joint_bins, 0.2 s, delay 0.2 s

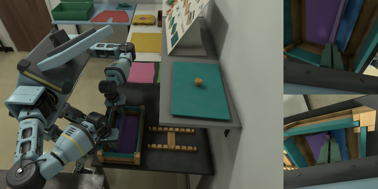R joints 126 70 -92 134 78 -83 -28, 435 -289 60, 25 1 -97, -97 -4 -25, 2. L joints 127 1 -92 105 -102 91 16, 425 -72 60, 26 2 -97, -96 -4 -26, 2. Torso joints 303. Base. Camera 658 -769 910, -12 71 -70, 99 14 -3

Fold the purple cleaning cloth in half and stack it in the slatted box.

125 130 127 132 124 130 131 3 126 127 126 131 126 128 132 3 128 128 128 128
